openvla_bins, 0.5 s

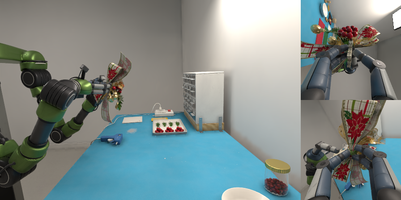R -194 -62 714, 62 -9 78, 75 37 -55, 4, tips 0 -9 142, 12 16 147, -12 7 144. L -212 -64 766, 53 7 -85, -3 -99 -10, 10, tips 0 14 146, 12 -14 147, -12 -13 146. Camera 364, -6 -98 -17

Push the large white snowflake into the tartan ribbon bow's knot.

128 128 128 128 128 128 0 128 128 128 128 128 128 128 128 128 128 128 128 128 128 128 20 128 128 128 128 128 128 128 128 128
